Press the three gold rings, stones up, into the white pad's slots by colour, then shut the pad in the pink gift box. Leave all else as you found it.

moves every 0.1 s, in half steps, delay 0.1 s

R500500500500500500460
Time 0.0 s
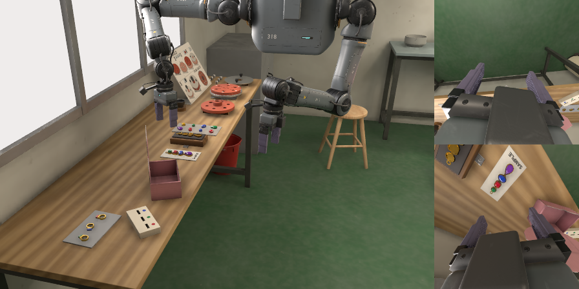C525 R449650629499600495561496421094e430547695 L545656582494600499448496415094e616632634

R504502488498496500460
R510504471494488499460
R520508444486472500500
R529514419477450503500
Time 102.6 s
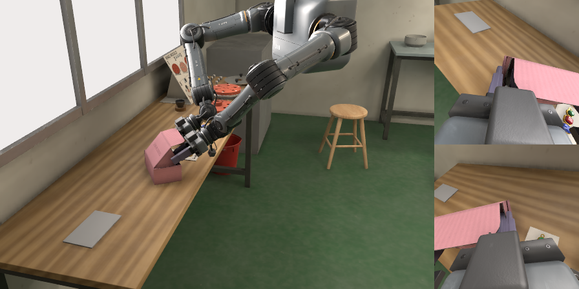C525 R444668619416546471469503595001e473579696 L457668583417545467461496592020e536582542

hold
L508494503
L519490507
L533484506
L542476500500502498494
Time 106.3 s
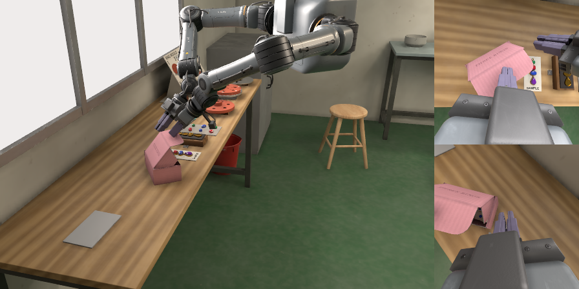C525 R436660631449576461424481563007e471563722 L457652604440577523536500593000e539562534

R448502469528426475500
R455506460519422478500
R466512453511422479500
R481516447503428480500
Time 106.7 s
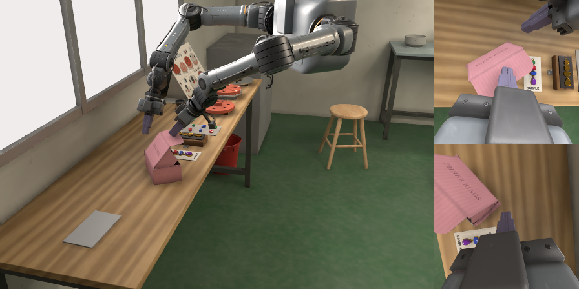C525 R425661623488588455401490507000e470561708 L457651604440576523536500593000e539562534

R494520443498434484500
R507526434496448487500
R517532422495464491500
R528538415497480496500
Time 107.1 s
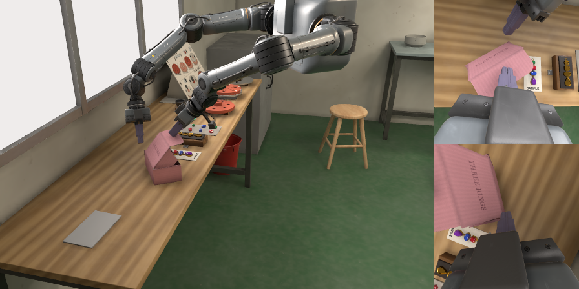C525 R426667608516587454405500467000e474572683 L457651604440577523536500593000e539562534

R534540414
R531536432
R528528453
R517518478
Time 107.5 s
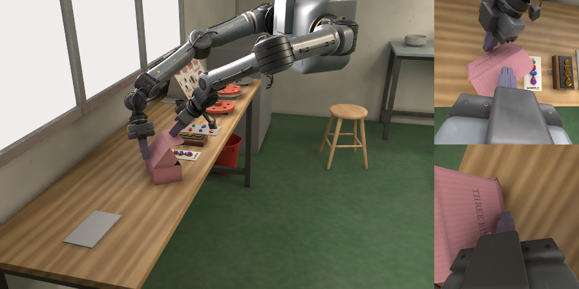C525 R433674593518587454407500465000e483582667 L457652603440577523536500593000e539562534

R511510495
hold
hold
L500502500
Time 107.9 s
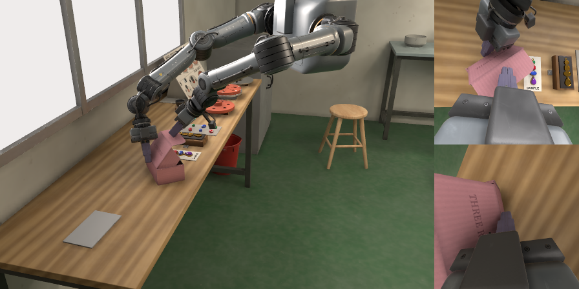C525 R435675592518587454406500465000e483582668 L457651603440577523536500593000e539562534

hold
hold
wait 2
R500502502
hold
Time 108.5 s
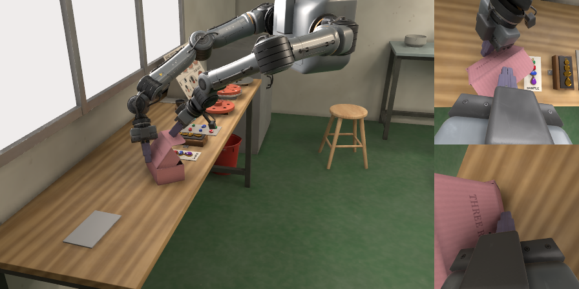C525 R435675592518587453406500465000e483582668 L457652603440577523536500593000e539562534

hold
L501502504502500502500
L503504508503500506500
L504510513505500511500
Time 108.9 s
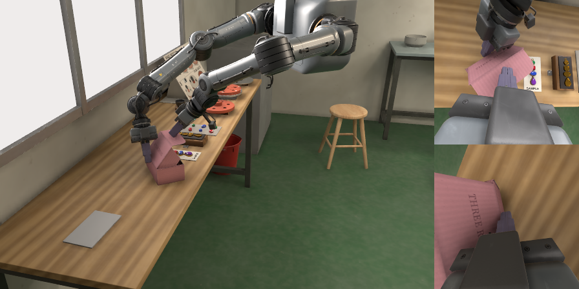C525 R435676592518587454406500465000e483582668 L457652604438575524536500593000e540563533

L504514513506500515500e509520491
L505518509508500517500
L501520504508500519500
L500522500508500519500
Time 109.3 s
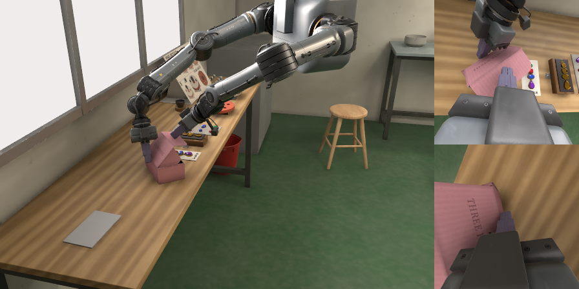C525 R435676592518587453406500465000e483582667 L458656606429565528536500593000e542570531

L496520497508500519500
L493518495508500519500
L491518495508500519500
L489516494507500521500e516548500
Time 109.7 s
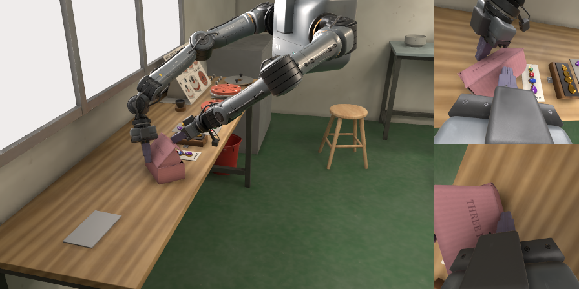C525 R434676592517587453406500465000e483582667 L457659606421553531537500593000e545578530

L489514494507500521500e522558501
L489512494508500519500
L489512492508498519500
L489514490506498515500
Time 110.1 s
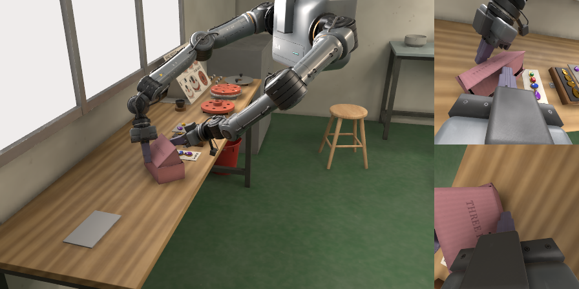C525 R434676592517587453406499465000e483583667 L455661605414538535537500593000e549588531

L491518493503498510500
L493520493501498508500
L497522494501496506500e509532509
L499524494501496504500e515536508
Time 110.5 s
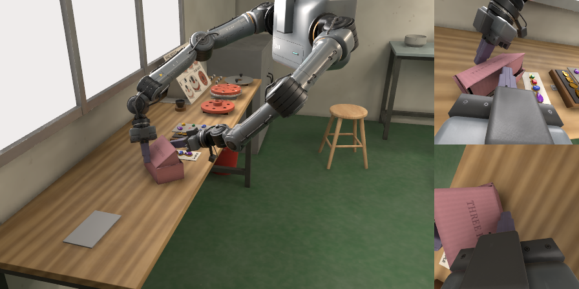C525 R434676592516587453406499465000e483583667 L456664606412530536538500593000e551594533

L499524494501496504500e513534510
L497520494501498504500
L495518493
L493514493
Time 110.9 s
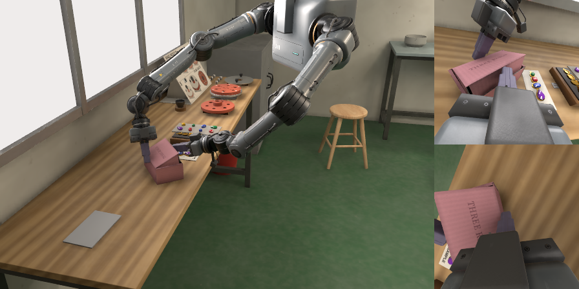C525 R433675592516587453406499465000e483583667 L457668606411527537538500592000e553600534

L493510493
L491506493
hold
hold
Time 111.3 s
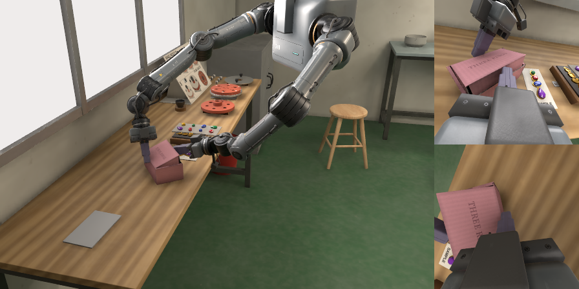C525 R433675592516587453406499465000e483583667 L458669606411527537538500592000e553601535

hold
L495502495
L501498496500496498500
L510486497499496494500
L517472496495498489500
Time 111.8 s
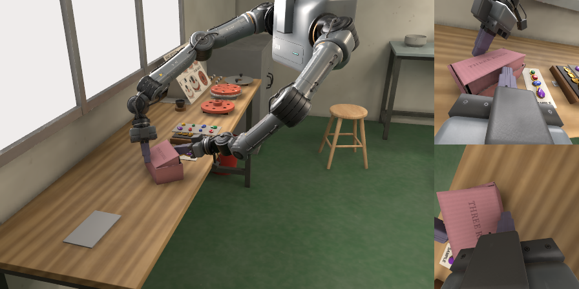C525 R434676592517587453406499465000e483582668 L459668606411529535536500593000e554600533

L509456491491500479500
R498496502 L496448485488500466500e491410462
R493488505 L470458482485502460500e468404484
R486480512500500500540 L450478481483502459500e453418508
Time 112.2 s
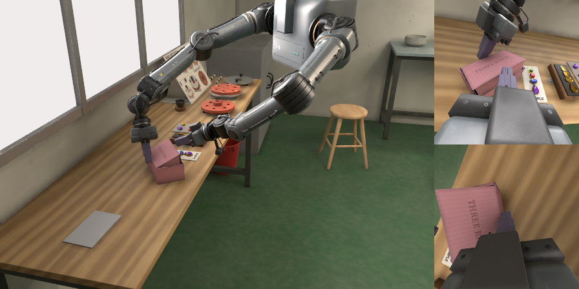C525 R434675592518587453406500465000e482581668 L458659603420550532537500593000e552583527

R482466526500500500540 L448504485486500466500
R483454536500500500540 L461524491490498472500
R482446546500500500540 L482532498493498479500
R483442550500500498540 L496530501494500483500
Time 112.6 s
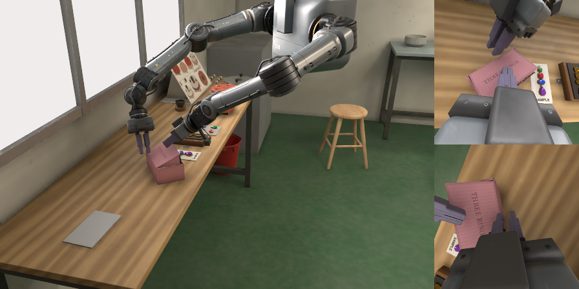C525 R430665600517587453406500465029e476572677 L450662601432569526536500593000e542577533

R487440555500500498530 L506528503494500487500
R492444557 L508524503495500491500
R504450563 L510524503
R514454564 L507522505
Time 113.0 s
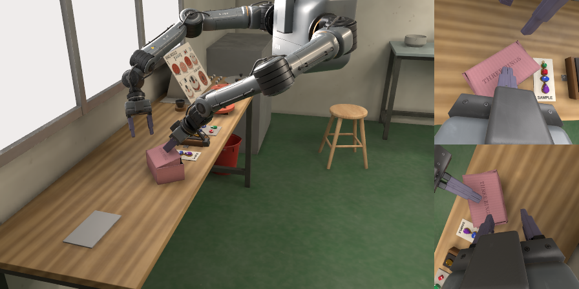C525 R429653613517587453406500465059e471560693 L451667601437574525537500593000e540578536

R518456565 L507522509e493506509
R517456567e500452579 L506518513e493502509
R518458565 L506512515e495510509
R518460561 L507510511
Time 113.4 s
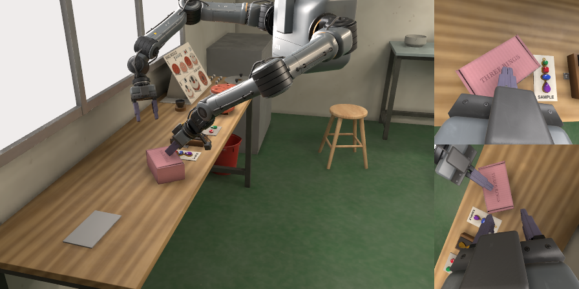C525 R432643627517587453406500465059e471550711 L452671604437574524536500593000e539580537

R514470548 L505506507500500498500
R508480531 L502502502
R504490515
hold
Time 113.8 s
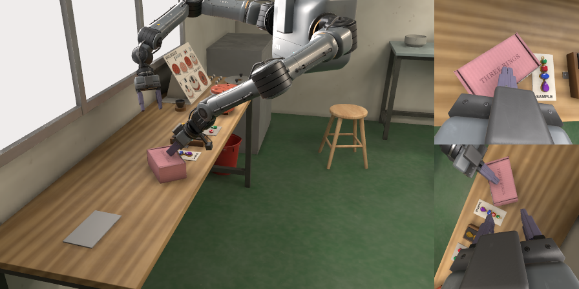C525 R434638635518587453406500465059e472546719 L453672605438574524536500593000e539581538

hold
hold
hold
L502488498
